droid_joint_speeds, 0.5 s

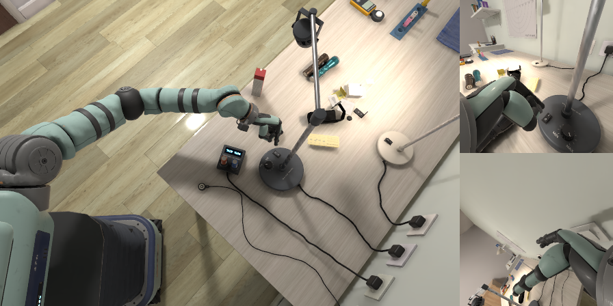R joints 50 45 28 130 -138 85 -102, 544 -234 1080, 34 94 5, 94 -33 -11, 81, tips 13 -10 103, 18 89 104, 3 90 105. L joints 44 52 -7 80 -129 53 -153, 705 341 723, 27 -63 -73, -93 -36 -2, 0, tips 18 -37 68, 15 -39 104, 5 -36 62. Torso joints 86. Camera 541 48 1546, 3 31 -95, 100 -5 1

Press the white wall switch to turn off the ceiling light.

[0.18, 0.44, -0.45, 0.03, -0.59, 0.38, 0.75, 0.00, 0.000, 0.000, 0.000, 0.000, 0.000, 0.000, 0.000, 0.000, 0.000, -0.04, 0.16, 0.07, 0.09, 0.10, 0.10, -0.01, 1.00, 0.000, 0.000, 0.000, 0.000, 0.001, -0.002, 0.000, 0.000, 0.000, 0.002]
